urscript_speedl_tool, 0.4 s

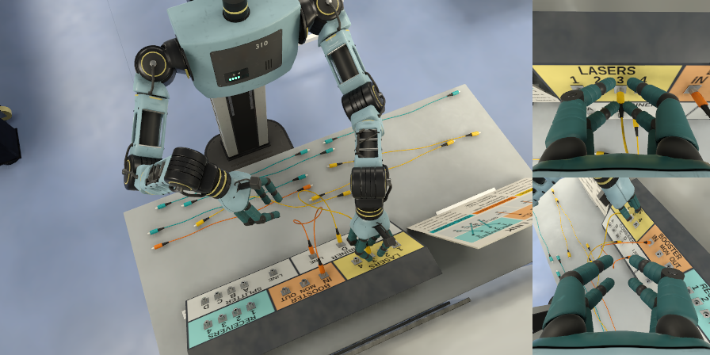R -15 776 259, 70 70 -11, -15 0 -99, 20, tips 19 -18 131, 19 18 131, -19 18 131, -19 -18 131. L 231 904 190, 18 88 -45, -93 0 -37, 14, tips 19 15 131, 19 -15 131, -19 -10 128, -19 10 128. Base. Camera 1075, -3 92 39, 100 3 0

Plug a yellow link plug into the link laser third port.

speedl(in_tool([0.000, 0.002, 0.002, 0.00, 0.00, 0.00]), a=5) # right
rq_move(211) # right
set_thumb([0.000, 0.000, 0.000]) # right
set_index([0.000, 0.000, 0.000]) # right
set_middle([0.000, 0.000, 0.000]) # right
set_ring([0.000, 0.000, 0.000]) # right
speedl(in_tool([-0.003, -0.002, -0.011, 0.00, 0.00, 0.00]), a=5) # left
rq_move(224) # left
set_thumb([0.000, 0.000, 0.000]) # left
set_index([0.000, 0.000, 0.000]) # left
set_middle([0.000, 0.000, 0.000]) # left
set_ring([0.000, 0.000, 0.000]) # left
set_base([0.000, 0.000, 0.000])
